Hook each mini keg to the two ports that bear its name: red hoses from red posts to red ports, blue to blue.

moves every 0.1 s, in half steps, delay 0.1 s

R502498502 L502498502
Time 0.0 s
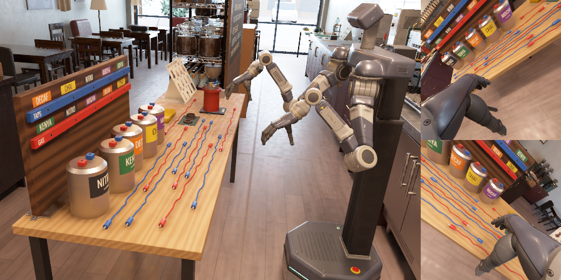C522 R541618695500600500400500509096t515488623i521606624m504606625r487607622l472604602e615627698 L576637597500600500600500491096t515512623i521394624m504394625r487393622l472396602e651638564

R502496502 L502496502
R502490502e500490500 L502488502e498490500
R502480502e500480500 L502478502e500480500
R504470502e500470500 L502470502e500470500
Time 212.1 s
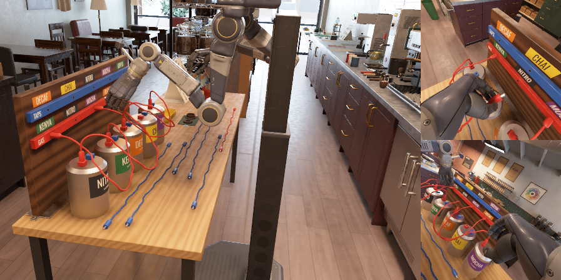C522 R484583684458588476416452473026t515527624i521567625m504567625r487568622l472570609e591567669 L410593572460577550539465585011t516464624i521438626m504439624r488443622l472442609e505595558

L436538500504476480500
L454568498500480478500
L468582499498488478500
L480570500498496482500
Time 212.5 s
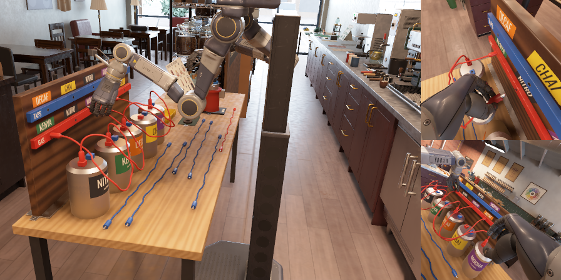C522 R484583684458588476416452473026t515527624i521567625m504567625r487568622l472570609e591566669 L396604572465582545518459589011t516464624i521438626m504439624r488443622l472442609e487590562

L486546499497502488500
L494522499
hold
hold
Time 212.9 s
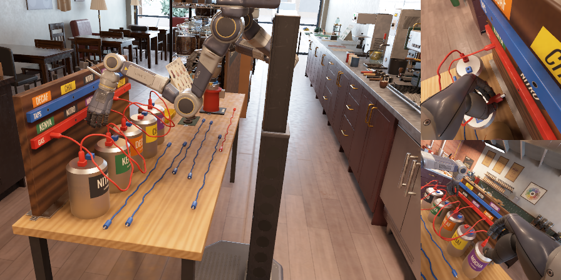C522 R484583684458588476416453473026t515527624i521567625m504567625r487568622l472570609e591566669 L394613572471585544515459590011t516464624i521438626m504439624r488443622l472442609e484589562

L504498500
hold
hold
hold
L492498501499502492500
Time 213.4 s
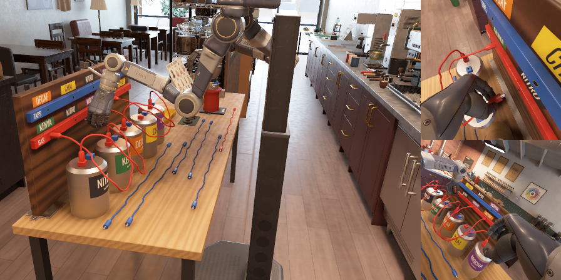C522 R484583684458588476416452473026t515527624i521567625m504567625r487568622l472570609e591566669 L394613572471585544515459590011t516464624i521438626m504439624r488443622l472442609e484589562

L482496502498504482500
L478496502498506480500
L478498502496506480500
L480498502496506480500
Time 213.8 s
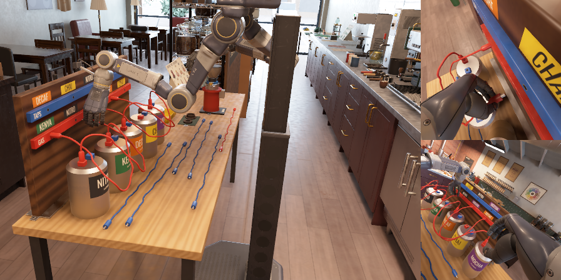C522 R484583684458588476416452473026t515527624i521567625m504567625r487568622l472570609e591567669 L391613573480588544513458590011t516464624i521438626m504439624r488443622l472442609e476585564

L482498502496504482500
L484498501499502490500
L486498501500502496500
L488498501
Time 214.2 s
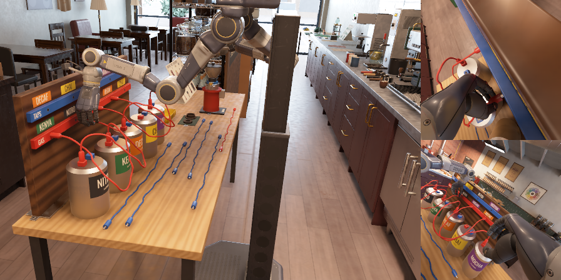C522 R484583684458588476416452473026t515527624i521567625m504567625r487568622l472570609e591566669 L387613573494591542511459591011t516464624i521438626m504439624r488443622l472442609e467578565

L490498501
L492498501
L492498501
L492498501500496500500
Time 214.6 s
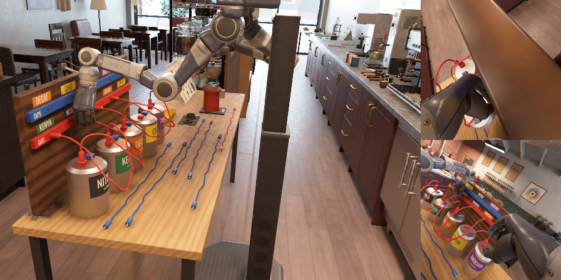C522 R484583684458588476416452473026t515527624i521567625m504567625r487568622l472570609e591566669 L384613574495591542511459590011t516464624i521438626m504439624r488443622l472442609e465576565

L490498501500494500500
hold
hold
hold
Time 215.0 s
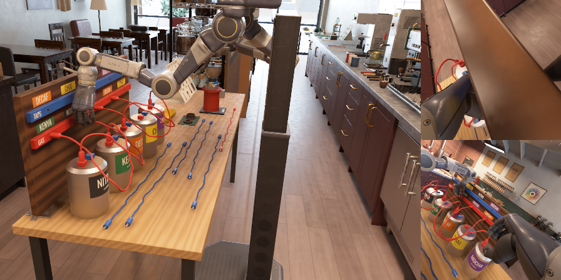C522 R484583684458587476416452473026t515527624i521567625m504567625r487568622l472570609e591567669 L383613574495591542508459591011t515464624i521438626m504438624r488443622l472442609e463574566

Lt504467483i499522491m500508497r500506498l500501500
L492498501t507456473i499528487m501512495r501507497
L484498503500494498500t507455472i498529487r501508497
L474496504500488496500m501513495
L468496505500486496500t508455471i499530486
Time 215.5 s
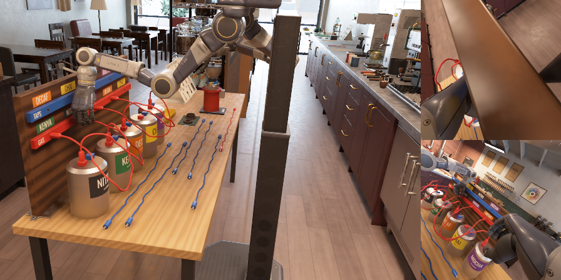C522 R484583684458587476416452473026t515527624i521567625m504567625r487568622l472570609e591567669 L383613574495591541507459591010t515463624i520438626m504438624r487443622l472442609e462573566

L463496507500486498500
L465494507
hold
Lt510455471i498530486m501516493l500501500
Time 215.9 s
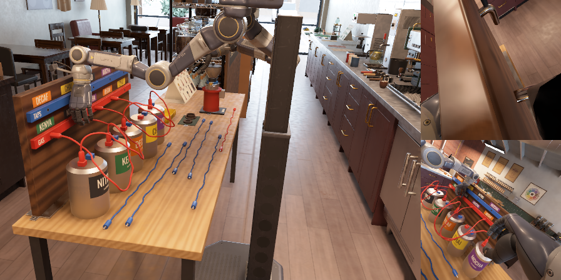C522 R485582684458587476417452473026t515527624i521567625m504567625r487568622l472570609e591567669 L380613575496592540496460591010t512463623i521438626m504437625r487442623l472443609e457566568

hold
hold
hold
L482498504500500504500
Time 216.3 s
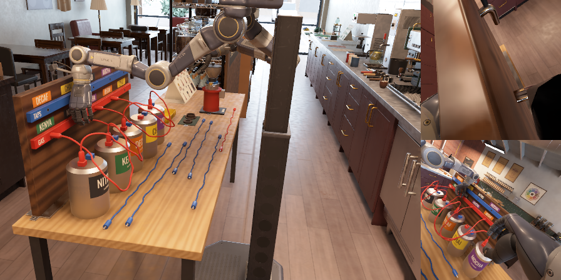C522 R485582684458587476417452473026t515527624i521567625m504567625r487568622l472570609e591567669 L380613575497592540495460592010t512462623i522438626m503437625r487442623l472443609e457566568

L490498503
L496498502500500502500
L502498500502500500500t509455473i498529487
L504498500t507466482i498522490m501511495r501505497l500497501
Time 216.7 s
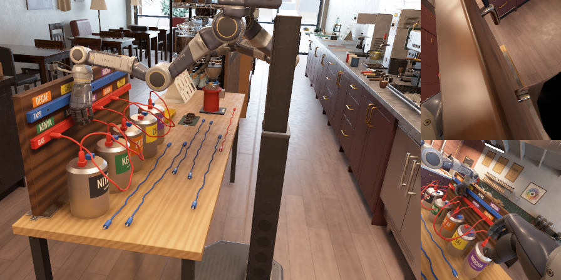C522 R484583684458587476416452473026t515527624i521567625m504567625r487568622l472570609e591567669 L381613575496592539495460592010t513463623i522438626m504437625r487442623l472443609e458568568

Lt504490496i499507497m500502498r501496498l499491501
Lt502508500i500496499m500496500r501491499l501490500
Lt502511501i499494500m500495500r501492499l501492500
Lt502512501i499495500r500494500l501494500
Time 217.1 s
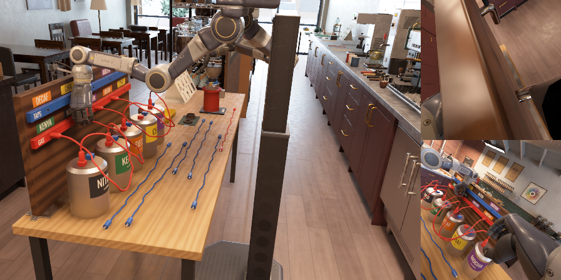C522 R484583684458588476416453473026t515527624i521567625m504567625r487568622l472570609e591567669 L381613575496592540496460591014t514465623i521437626m504436625r488436622l472436610e458569568

Lt501506501i500497500r500498500
Lt500501500
L504496498i500501500
L509478491500502500500i500501500
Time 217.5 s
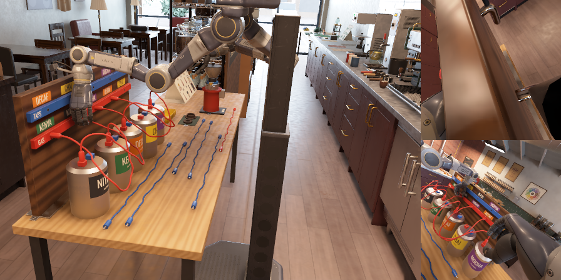C522 R484583684458588476416452473026t515527624i521567625m504567625r487568622l472570609e591566669 L381612575496591540495460591028t515475624i521432625m504432625r488432622l473430610e458569568

L516458482498504502500
L530444481497510506500
L545442484499516508500
L553452489503518516500
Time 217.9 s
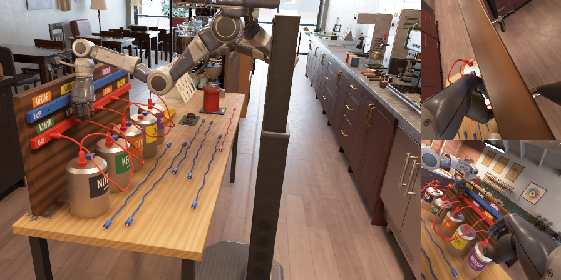C522 R484583684458588476416453473026t515527624i521567625m504567625r487568622l472570609e591566669 L384604572496592539500461592027t515474624i521433625m504432625r488432622l473430609e461571566

L552462495510518525500
L550472497519516530500
L548476496525514534500
L552478493528516540500
